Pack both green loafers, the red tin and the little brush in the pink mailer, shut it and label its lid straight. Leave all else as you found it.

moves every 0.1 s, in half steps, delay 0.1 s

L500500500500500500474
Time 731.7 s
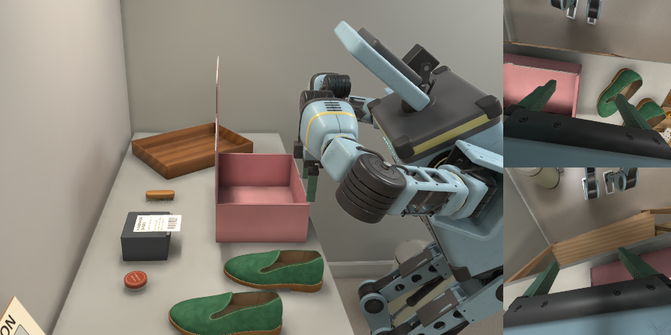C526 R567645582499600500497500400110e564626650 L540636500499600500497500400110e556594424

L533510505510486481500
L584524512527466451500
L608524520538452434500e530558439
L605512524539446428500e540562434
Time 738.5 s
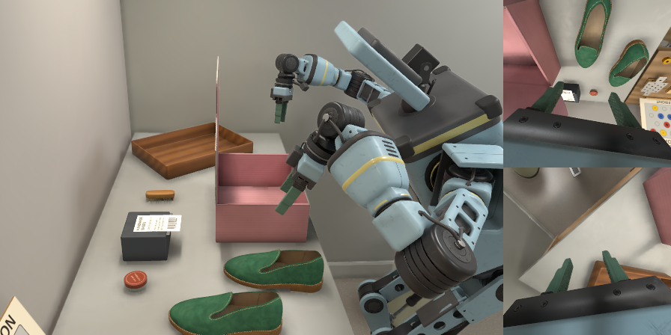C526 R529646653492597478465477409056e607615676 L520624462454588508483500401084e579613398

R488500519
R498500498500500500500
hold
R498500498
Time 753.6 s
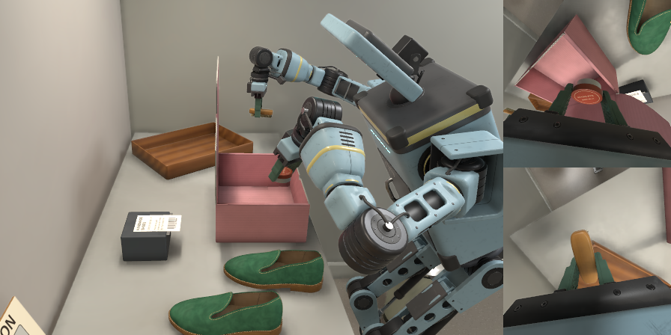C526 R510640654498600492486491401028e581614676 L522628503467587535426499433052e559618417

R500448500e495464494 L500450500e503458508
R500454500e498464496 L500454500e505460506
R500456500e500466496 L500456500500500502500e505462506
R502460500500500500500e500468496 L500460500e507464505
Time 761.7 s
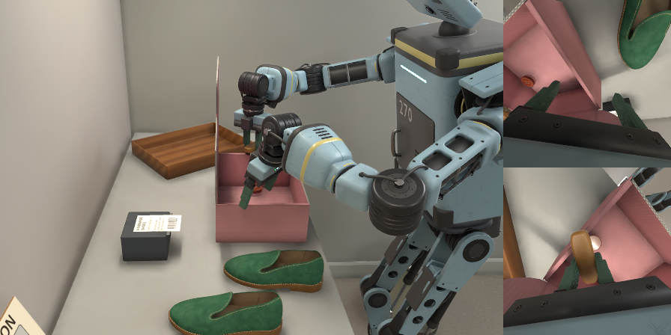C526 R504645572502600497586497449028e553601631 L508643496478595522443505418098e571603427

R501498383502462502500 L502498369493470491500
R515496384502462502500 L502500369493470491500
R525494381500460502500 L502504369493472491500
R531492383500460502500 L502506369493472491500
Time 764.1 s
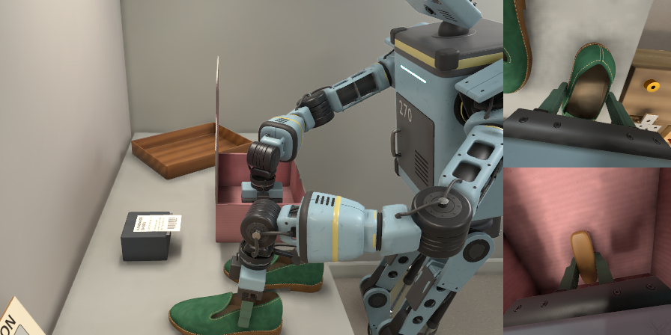C526 R512677519500600500600500505028e553611583 L503670428489599501492500400071e584604414

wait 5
L502500500
hold
hold
hold
R500500500500500500512
hold
hold
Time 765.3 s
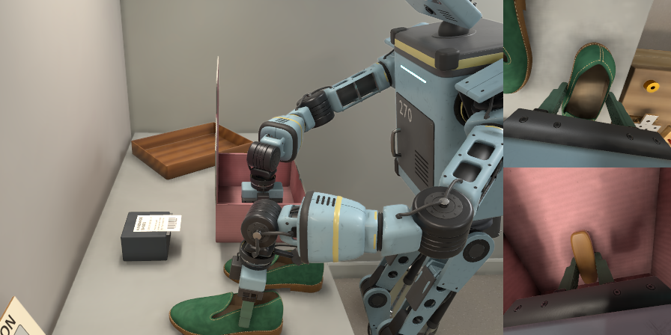C526 R511677519500600500600500505029e553611583 L503670428489599501492500400071e585604413

R500500500
R500476500 L502480502
R500430500 L502444504
R498396502 L514416517498510502500
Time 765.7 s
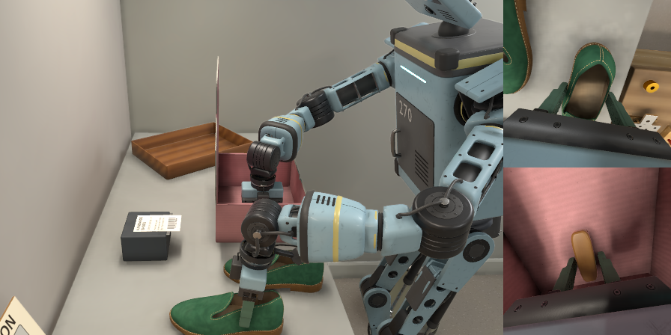C526 R512676519501600500600499505040e552610584 L503669428490599501492500400071e585604413

R499390506 L538412539498524502500
R497396514500498500496 L558418557498534502500
R496400524 L567420568498540502500e533466467
R498412544500490502500e483458550 L564428578498544502500
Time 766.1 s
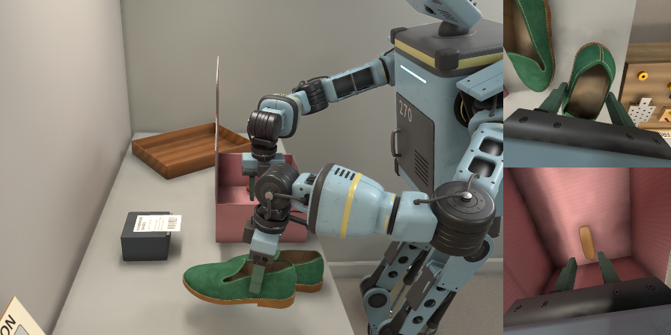C526 R511650521499600500600501507036e547600591 L512649437488599501474498404071e592596405

R501428568499478506500 L555438587498544500500
R500438584499472508500 L536448601498544500500
R497444591499472510500 L519462615500544500500
R491440591499476510500 L500474623500544502500
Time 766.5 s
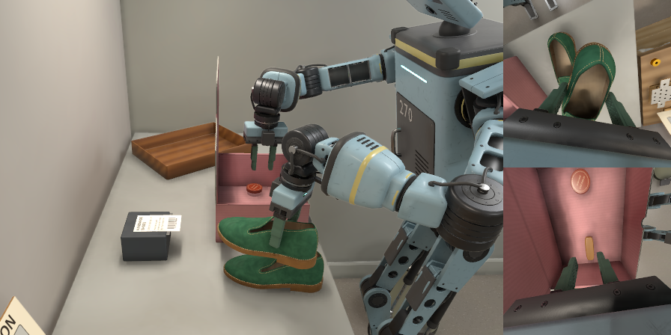C526 R511636534495600499598505519036e545595604 L522638453488599503448496415071e591593405

R487438592501480508500 L486484624498544502500
R478436586501486506500 L472490623498544502500
R467434579499492506500e510450565 L463496620498544504500e423500580
R461430576497496506500e510438559 L455498619498544504500
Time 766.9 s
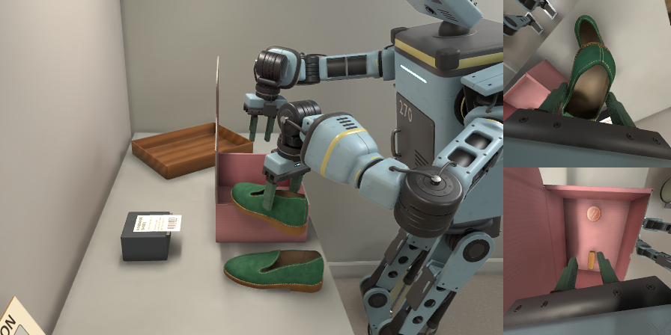C526 R508622554488599497593512534036e547589622 L520634479488599506423495436071e576596418

R459428574496500504500e513448549 L449500617498542504500
R457428572496502502500e512460539 L447502618500542502500
R455428571494504503500e513464531 L447502618500542504500
R457428570492504503500 L447502618498544504500
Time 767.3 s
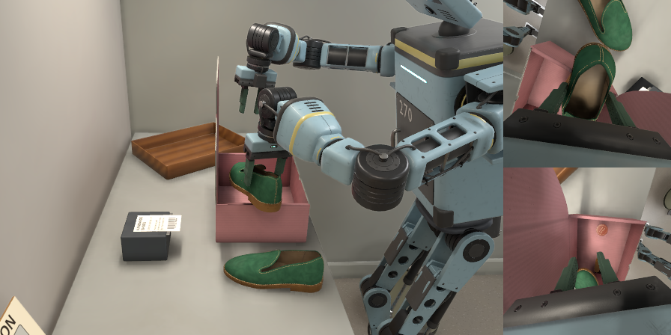C526 R500607570485599494592516535036e549578633 L510634504489599508407493465071e561594438

R457426570490506503500 L445500618498544504500
R457434572488508499500 L459504592500532504500
R453440575483510496500 L480502544500514502500
R451454575479512492500 L493498507
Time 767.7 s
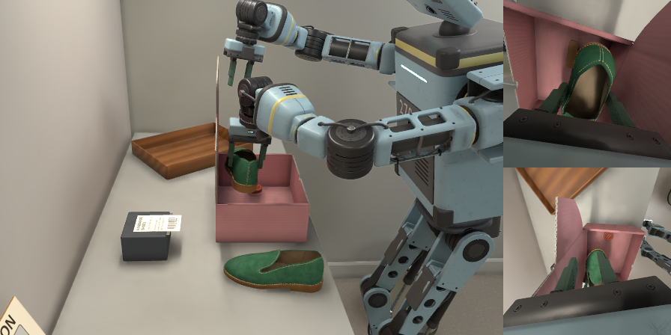C526 R489590587484598486594520528036e552570638 L499634530490599510401490495071e553591464

R451476573476516484500
R456506565476518480500
R466536547478518478500
R473554533480516476500
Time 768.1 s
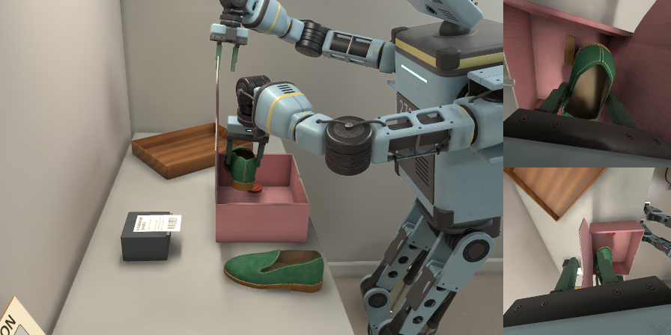C526 R481586601492595471598513516036e551567636 L499634529490599510401490495071e553591464

R476552526482514478500
R487532515489510487500
hold
R500502502
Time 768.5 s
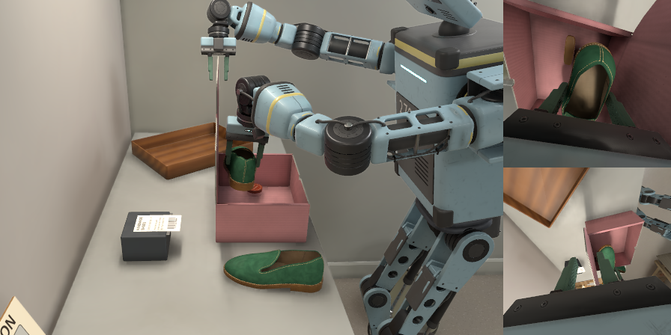C526 R476596606503591459600500506036e548568629 L498634529490599510401490495071e553591464

hold
L500506500
L496540500
L494578503
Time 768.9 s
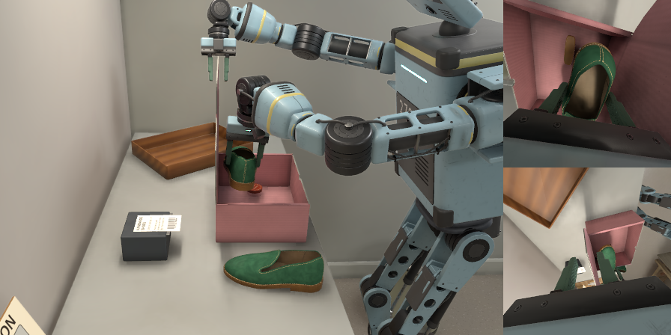C526 R476596606502591459600500506036e548568629 L498635529490599510401490495071e553592464

L490598503
L488596503
L490592501
L494586501e509532513
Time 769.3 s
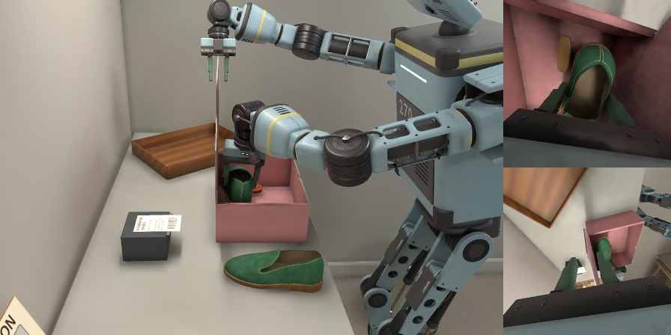C526 R476596607502591459600500505036e548568629 L497653530490599510401491495071e555600467

L496568498
L498546500
L500522500
hold
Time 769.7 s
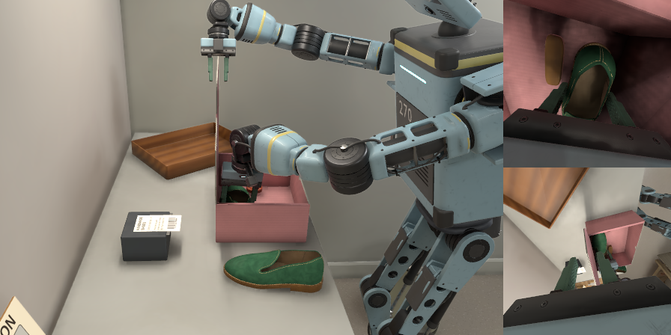C526 R476596606502591459600500505036e548568630 L496668530490599510401491495071e556605470

hold
hold
L498500500500500500500
hold
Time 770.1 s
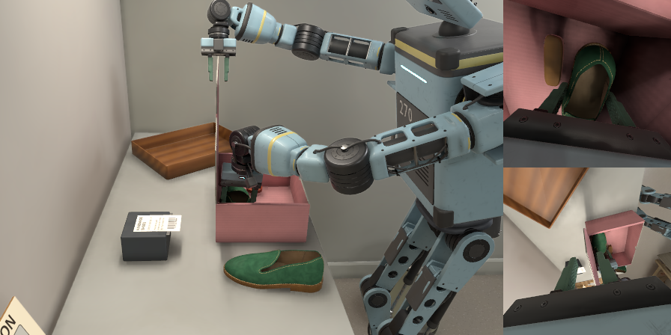C526 R476596606502591459600500505036e548568630 L496668530490599511401491495071e556605470

hold
hold
L500500500500500500500
hold
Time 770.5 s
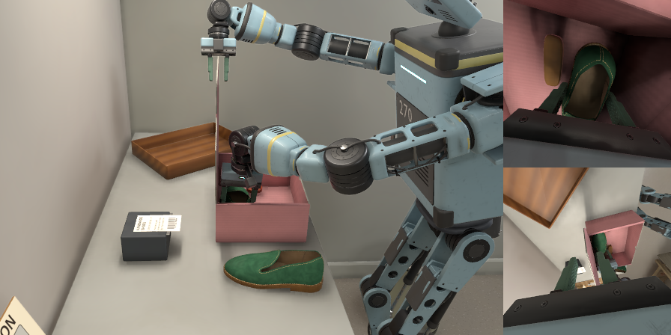C526 R476596606502591459600500505036e548568630 L495668530491599511400491495071e556605470

hold
hold
L500500500500500500510
L500500500500500500508
hold
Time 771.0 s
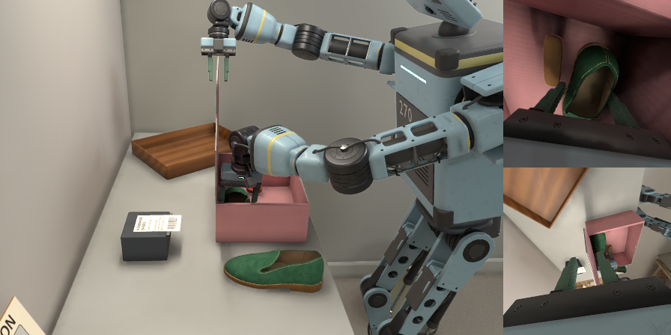C526 R476596607502591459600500505036e548568630 L495668530491599511400491495079e556605470

L502474498500500502500
L504432498
L508398497
L512390499500500500520
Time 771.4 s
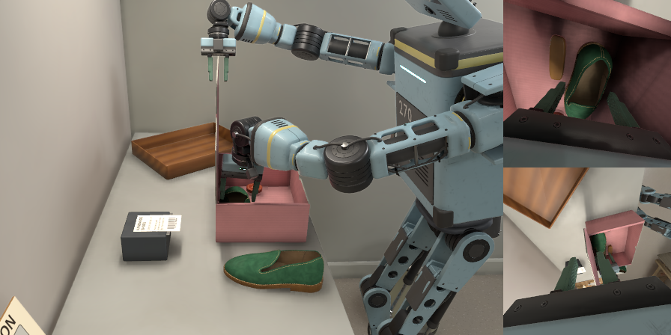C526 R476596606502591459600500505036e548568630 L496659530490599511401490495079e556603468

L519404486500492500500
L527428469502482500500
L540462438504466498500e514496420
L553494408506448497500e532514394
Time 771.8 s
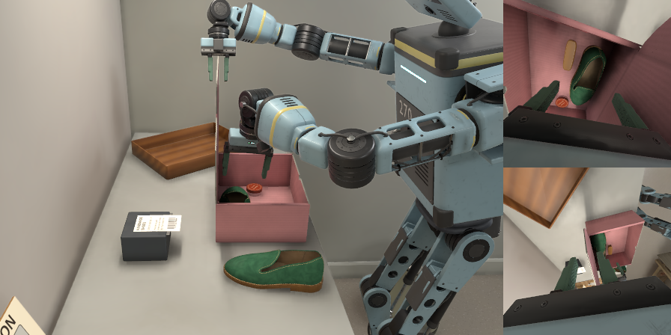C526 R476596607502591459600500505036e548568630 L501640525488599511402490486099e554596459

L560516392508438497500
L561518386508436497500
R500498500 L561514386506436497500
L561510386506434497500
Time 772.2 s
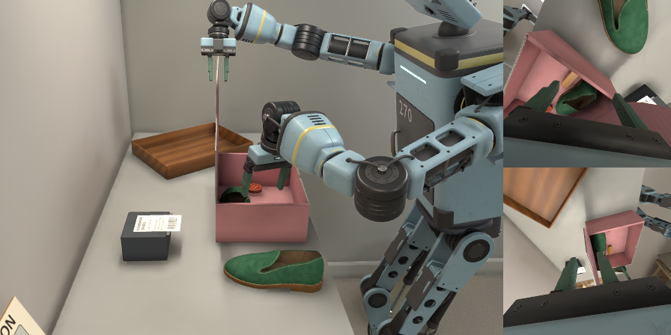C526 R476596606502591459600500505036e548569630 L513642501484598510418492444099e564601436

L564508387508434499500
L568506387508436499500
L570502391508436497500
L572500393508436497500e601472420
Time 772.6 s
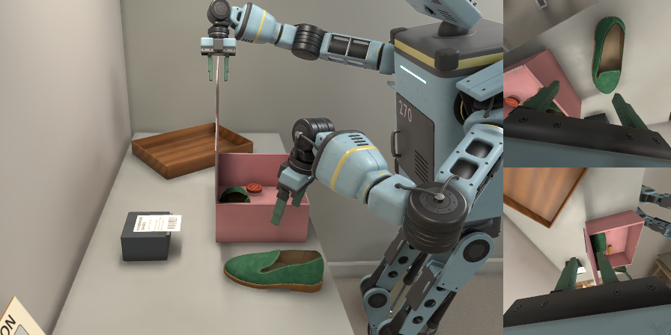C526 R476596606502591459600500505036e548568630 L527643477480598507454497411099e582603415

L553500423504454500500
L525500463502478500500
hold
hold
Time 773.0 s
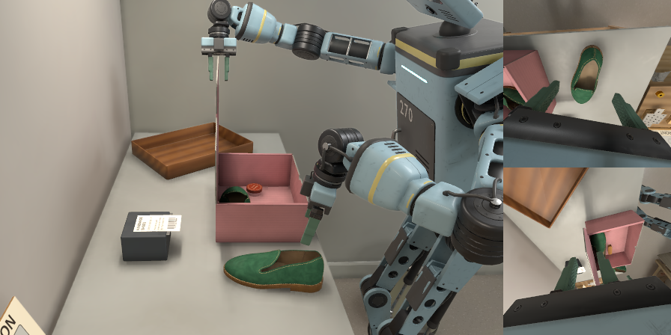C526 R476596606502591459600500505036e548568630 L536643464478598504481500402099e598598402

hold
hold
L488542501500502500500
L474584502500504500500
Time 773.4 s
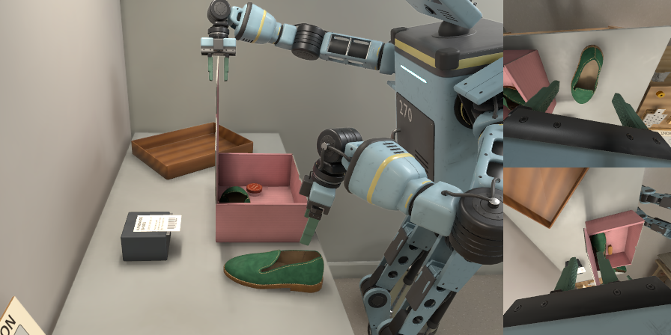C526 R476596606502591459600500505036e548568630 L535644464478598504480500402099e598598403

L472596503
L476584502
L482576502
L486566501
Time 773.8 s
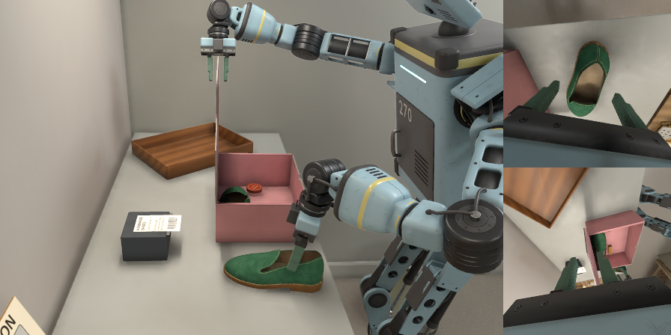C526 R476596606502591459600500505036e548568630 L530663465479598505479500402099e597606406

L492540501
hold
hold
L500500502500500500460
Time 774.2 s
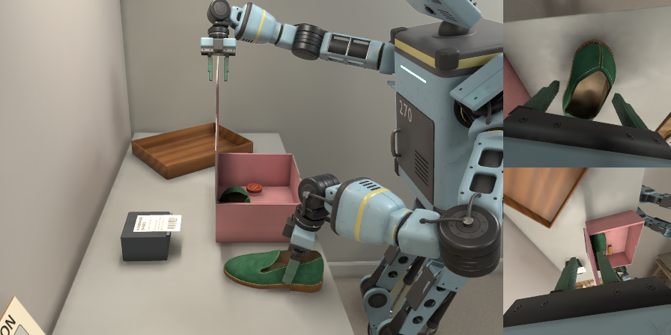C526 R476596607502591459600500505036e548568630 L529670465479598505478500402099e596610408

hold
L500500500
hold
hold
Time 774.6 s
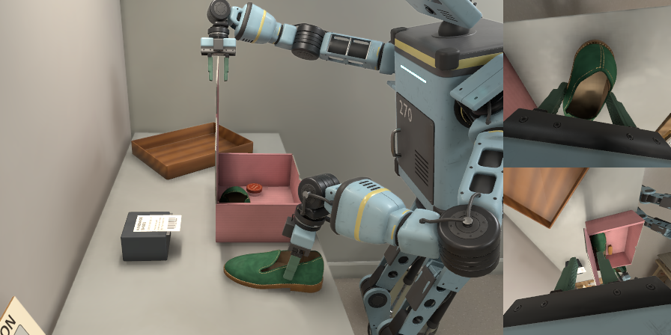C526 R476596607502591459600500505036e548568630 L529671465479598505478500402071e596610408

hold
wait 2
L500460502
L499420506500504500500
L490396521500522500500e474460497
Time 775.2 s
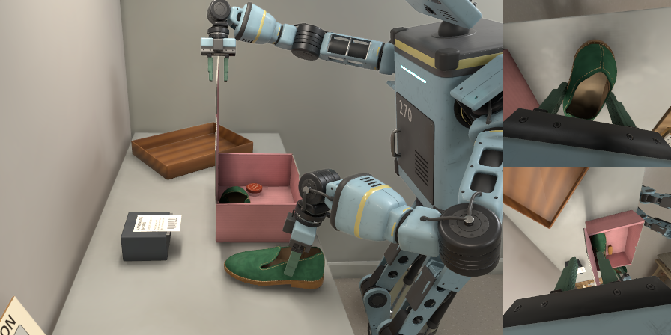C526 R476596606502591459600500506036e548568630 L529662465479598505477500403071e595607407

L485392536502540498500
L479390550504552498500
L480400562504556496500
L484432584502558496500
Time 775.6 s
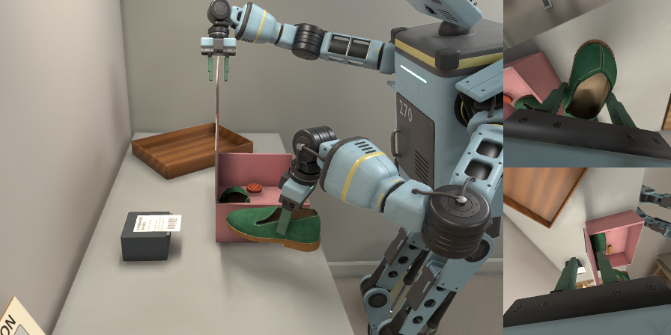C526 R476596606502591459600500505036e548568630 L525642473484598512449502414071e588601409

L490464605504558498500
L494488621504558498500
L496494627504558498500
L497498631504558498500e432498591
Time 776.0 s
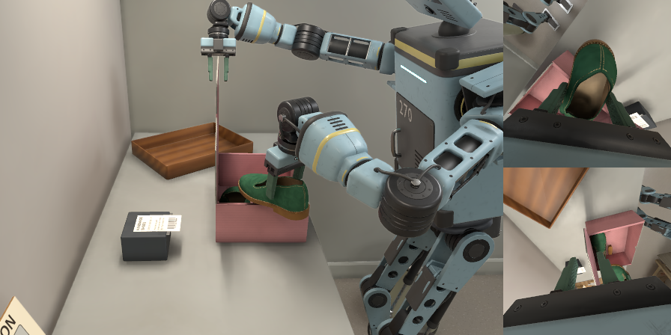C526 R476596606502591459600500505036e548568630 L524635496494598519417506444071e573600422

L494496629504558498500
L494496627504558498500
L495494617506552499500
L499498574504532500500
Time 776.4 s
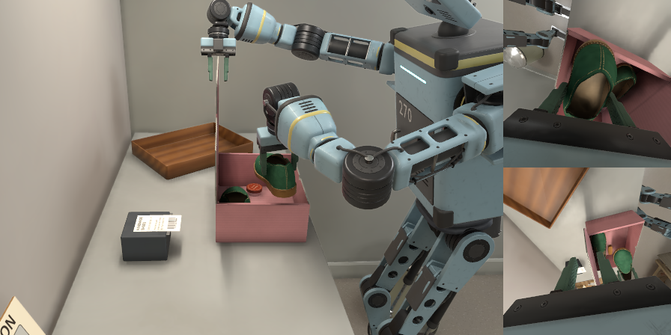C526 R476596607502591459600500505036e548568630 L523634524506598521402509485071e560599444

L500498526502512500500
hold
hold
hold
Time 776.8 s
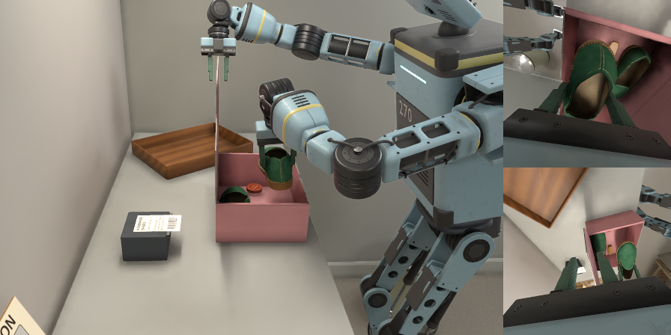C526 R476596606502591459600500505036e548568630 L523634530508597522401509495071e557599453

hold
L504540504
L511580505
L515600505
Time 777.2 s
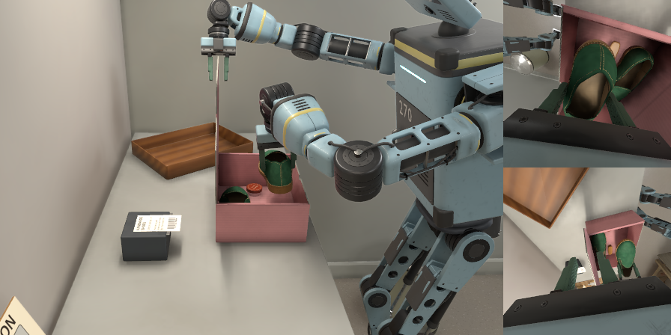C526 R476596607502591459600500505036e548568630 L524640531508597522401510494071e557600453

L513594505
L510592503
L508586501e516532502
L504566500
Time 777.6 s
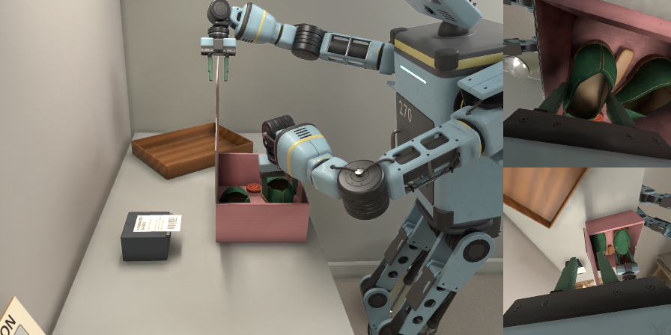C526 R476596607502591459600500505036e548568630 L526661532508597522401510494071e561611453

L502546500
L502524500
hold
hold
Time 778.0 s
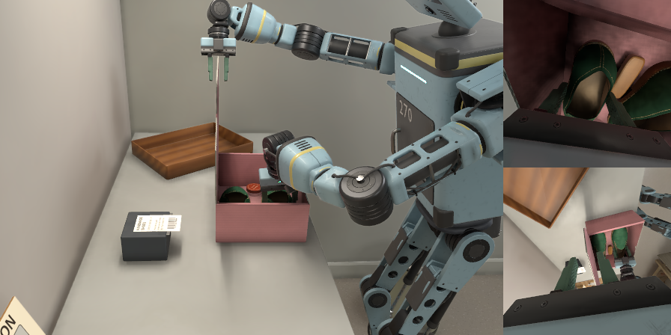C526 R476596606502591459600500505036e548568630 L527669532508597522401509495071e563614453

L500502500498500500510
L500502500498500500508
hold
hold
hold
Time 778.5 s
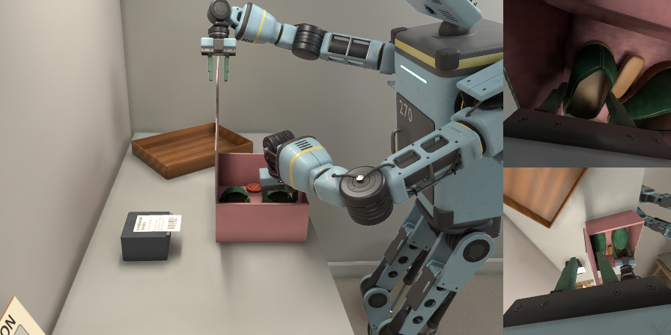C526 R476596606502591459600500505036e548568630 L527669532507597522401509495071e563614454

hold
hold
L500500500
L500474498
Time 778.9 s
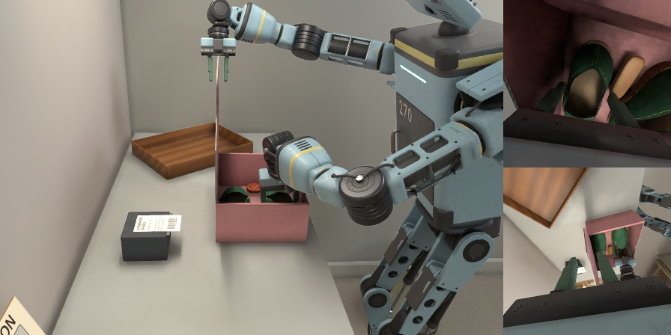C526 R476596606502591459600500505036e548568630 L527669532508597521401509495079e563614454

L497430494
L491396493
L487388495
L485398485502500500460
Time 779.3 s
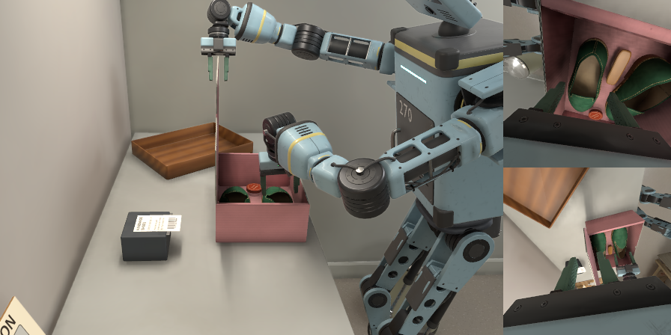C526 R476596607502591459600500505036e548568630 L525653531507597521401509494079e561609452

L481414466502500500460
L476438434504500502460
L473458404506500503471e519476426
L475474386506500503500e532482415
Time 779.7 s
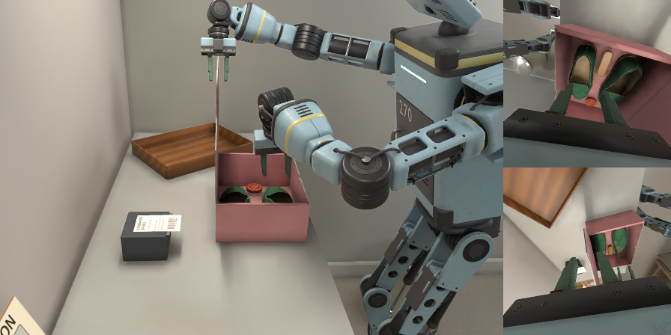C526 R476596607502591459600500505036e548568630 L521637521507597524400508494044e559601447

L473474382506500503500e537482420
L467466387508500503500
L462458393506500503500
L458448402507500505500
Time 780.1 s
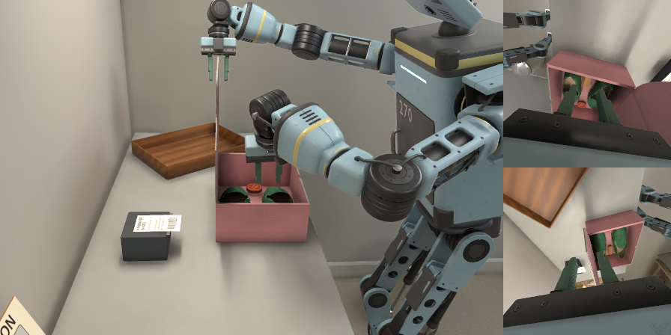C526 R476596606502591459600500505036e548568630 L514630496504595529400506495036e567597430

L453436408507500505500
L448428415506500503500
L444424419506500503500
L440422437507500505500
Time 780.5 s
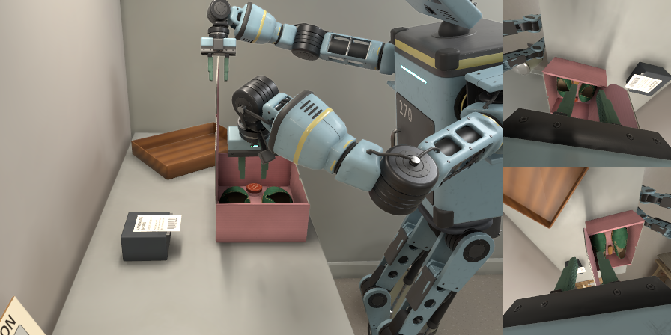C526 R476596606502591459600500505036e548568630 L503616476502594534400504495036e569590424

L434426464507500505500
L430434501506500503500
L427444537506500503500
L435456554504500504500
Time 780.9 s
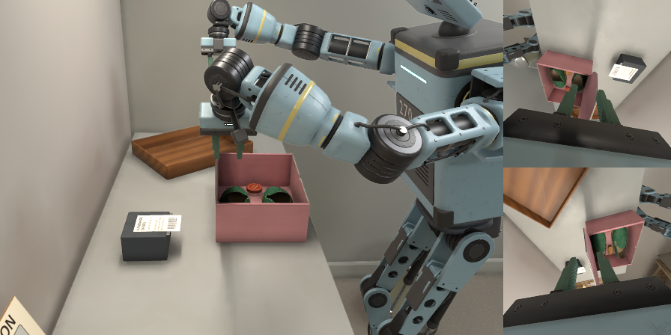C526 R476596606502591459600500505036e548568630 L489600471499592540400501496036e562578431

L461476538
hold
hold
hold
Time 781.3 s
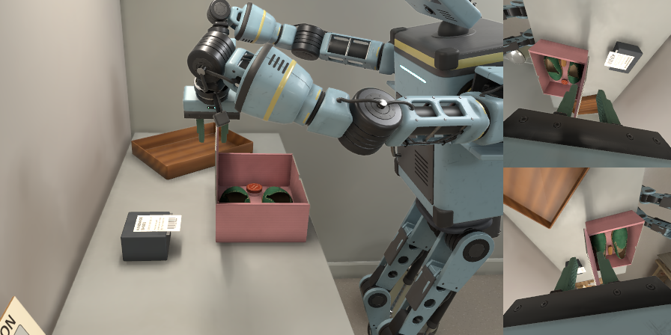C526 R476596607502591459600500505036e548568630 L482596477498591541400500496036e556571444

hold
hold
L498500502
L498500502
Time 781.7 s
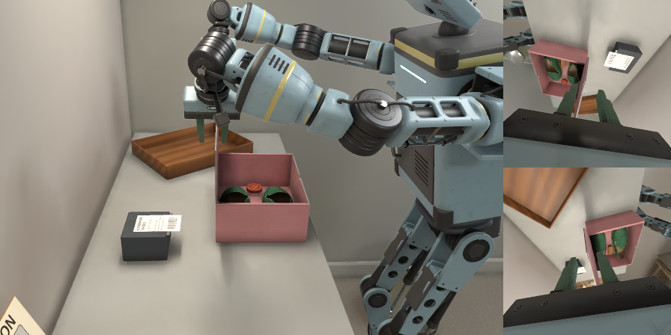C526 R476596607502591459600500505036e548568630 L482596477498591541400500496036e556571444

hold
hold
R502526484500500500486 L503526508500498500486
R505552469500498500500 L506552516
R505564463 L506564520500498500500e508542479
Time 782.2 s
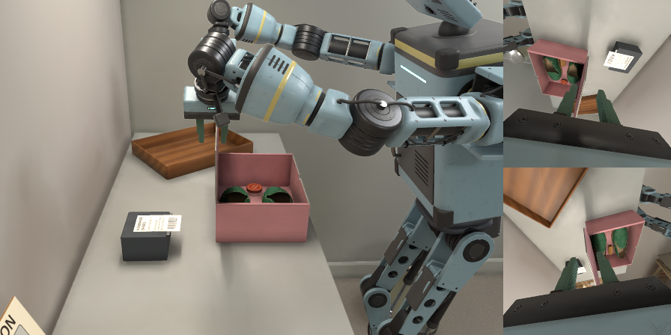C526 R476597605502591459600500505030e548570630 L482597478498591541400500495036e556572444

R503552466500498500478 L504552518500498502477
R504534478 L505534512
hold
hold
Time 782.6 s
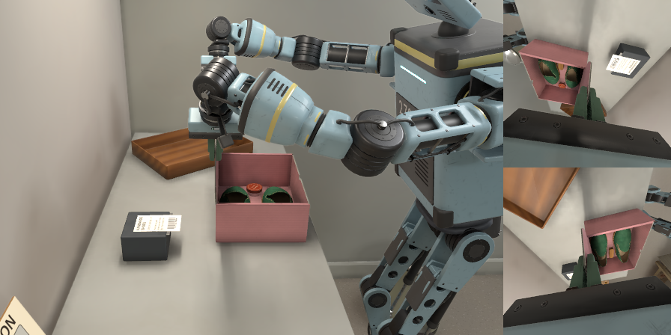C526 R477608599503591460600500507003e549578632 L484608482497591541400499494003e558580440

R502506496500502498500 L500506500500496500500
R514506497500520498500 L512504503500478498500
R530506495500540500500 L527504505500458498500
R539506490500552500500 L535504511500448500500
